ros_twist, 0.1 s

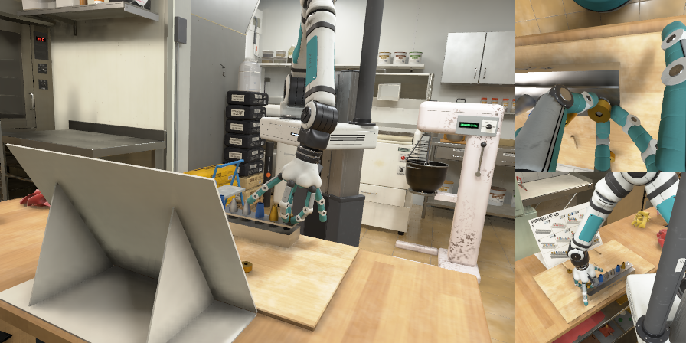R 328 358 82, 16 -15 -97, 44 90 -7, 21, tips 0 -18 145, 99 -32 140, 13 13 145, -8 17 145, -99 -32 140. Base. Camera 830 1071 361, -48 -85 -19, -87 48 6

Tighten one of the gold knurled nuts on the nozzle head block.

twist: {linear: {x: 0.000, y: 0.000, z: 0.000}, angular: {x: -0.01, y: 0.00, z: -0.69}}
gripper: {position: 0.006}
thumb: {thumb_x: 0.000, thumb_y: -0.038, thumb_z: 0.029}
index: {index_x: -0.025, index_y: 0.005, index_z: 0.011}
middle: {middle_x: 0.018, middle_y: 0.034, middle_z: 0.020}
ring: {ring_x: -0.021, ring_y: 0.025, ring_z: 0.019}
little: {little_x: 0.049, little_y: 0.019, little_z: 0.032}
cmd_vel: {linear: {x: 0.000, y: 0.000}, angular: {z: 0.00}}
